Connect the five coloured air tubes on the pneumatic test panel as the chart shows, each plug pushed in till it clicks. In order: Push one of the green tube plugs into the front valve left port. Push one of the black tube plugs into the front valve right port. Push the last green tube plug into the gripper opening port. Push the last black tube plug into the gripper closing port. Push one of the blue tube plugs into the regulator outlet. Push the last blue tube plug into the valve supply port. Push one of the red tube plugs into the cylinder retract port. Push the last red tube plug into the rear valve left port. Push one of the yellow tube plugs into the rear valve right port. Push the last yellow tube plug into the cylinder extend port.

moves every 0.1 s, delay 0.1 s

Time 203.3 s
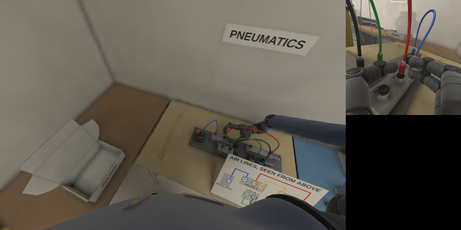C553 R593709361402512482481490598019t500478658i515521660m485520660e677603295

R494495499494501497500e501496501
R497497499496501498500e501496502
hold
R499499499500500499500
hold
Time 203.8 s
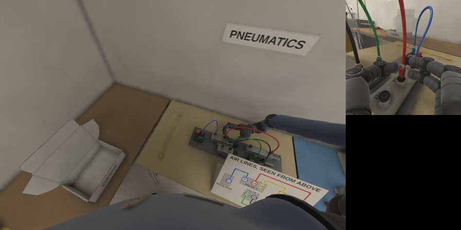C553 R592709361403514482482497598019t500478658i515521660m485520660e678601294

hold
hold
hold
R499498498
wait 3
Rt500505500i500495500m500495500
hold
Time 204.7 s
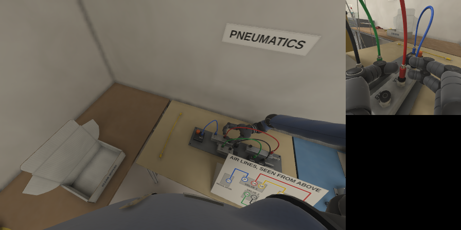C553 R592709361403514482482496598019t500479658i515520660m485520660e678601294

Ri500495500m500495500
Rt500503500i500495500m500495500
Rt500498500i500495500m500501500
Ri500495500m500501500
Ri500495500
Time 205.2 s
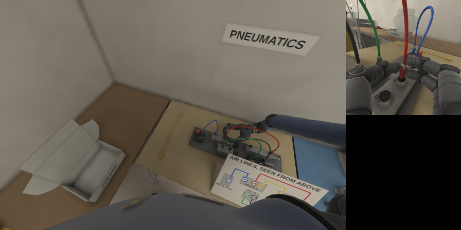C553 R592709361403514482482496598010t500482659i515513660m485516661e678601294

Ri500495500
Ri500494500
Ri500494500
Ri500494499
Rt500506498i500496497m500496498
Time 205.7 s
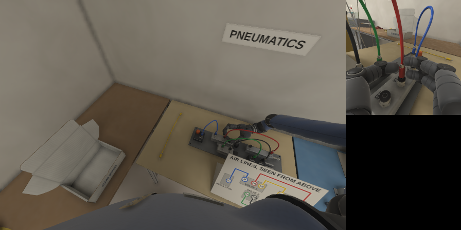C553 R592709361403514482482496598010t500480659i515508662m485516660e678601294

Rt500512494i500491494m500491496
Rt500518490i500487491m500487493
R499500499t500518490i500486491m500488494
R499502500m500488494
R499504501i500486492
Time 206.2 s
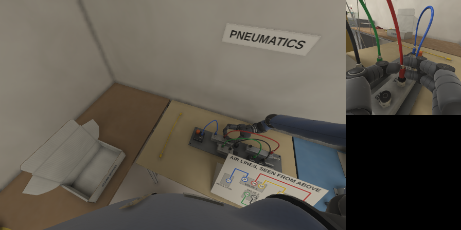C553 R592709361403514482482496598004t500483658i515507660m485513659e678601294

R499506501
R499507499i500485492m500488494
R499507497
R499506498
R499506498
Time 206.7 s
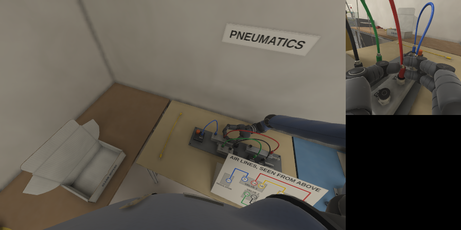C553 R593710362403514482482496598004t500483658i515508660m485512659e677602296

R499506499
hold
hold
R499503498
R499501498
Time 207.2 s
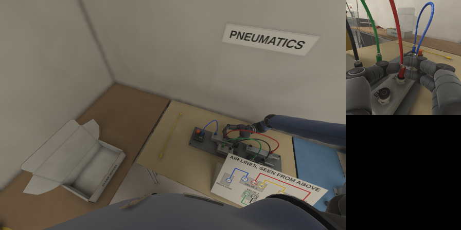C553 R593711362403515482482496598004t500483658i515508660m485512659e677602296

R499499498
R499498498
hold
hold
Rt500514492i500488493m500490495
